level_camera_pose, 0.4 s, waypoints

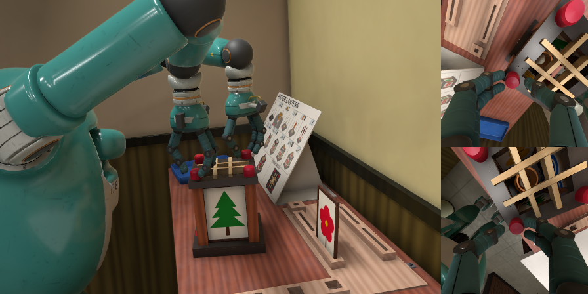R -86 293 880, -1 100 0, 92 1 -40, 31, tips 0 -25 145, 12 23 147, -12 23 147. L 36 294 995, 0 100 1, -83 1 -56, 31, tips 0 25 145, 12 -23 146, -12 -24 146. Base. Camera 506, -2 27 96, 100 9 0
R479573470499600500592501460031t500500500i500500500m500500500 L509574499500600501417501444031t500500500i500500500m500500500 B500500500

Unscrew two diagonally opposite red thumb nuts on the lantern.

R479574470499600500542501409015t500509500i500495500m500492500 L509574499500600501401500513005t500491500i500508500m500507500
